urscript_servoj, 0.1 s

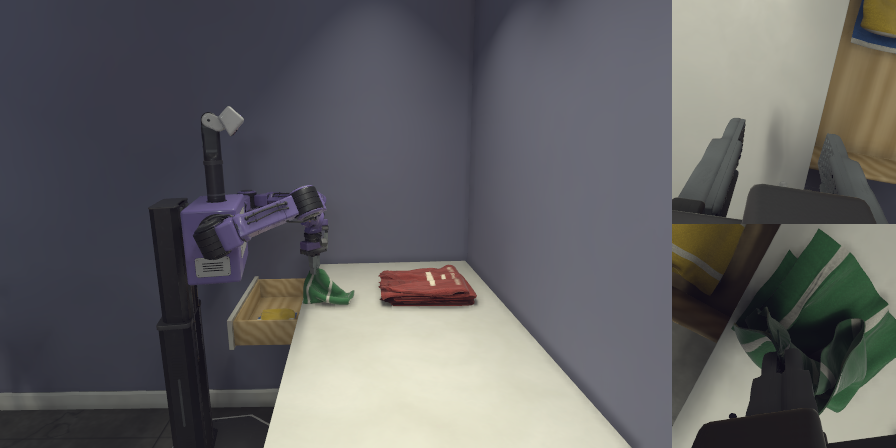R joints 110 0 70 95 -47 -82 -12, 383 98 921, 0 0 -100, 83 55 0, 4. L joints 70 88 110 114 -48 -102 -41, 424 373 943, 0 -21 -98, -99 14 -3, 57. Torso joints 735. Base. Camera 283 -1547 1456, 11 97 -21, 99 -12 -3
servoj([1.9255, -0.0051, 1.2137, 1.6660, -0.8237, -1.4231, -0.2071]) # right
rq_move(244) # right
servoj([1.2206, 1.5381, 1.9147, 1.9876, -0.8393, -1.7787, -0.7213]) # left
rq_move(100) # left
set_torso([0.735])
set_base([0.000, 0.000, 0.0000])

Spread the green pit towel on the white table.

servoj([1.9951, 0.0360, 1.1842, 1.7259, -0.7845, -1.3854, -0.0288]) # right
rq_move(255) # right
servoj([1.2207, 1.5386, 1.9148, 1.9886, -0.8399, -1.7785, -0.7208]) # left
set_base([0.000, 0.000, -0.0003])
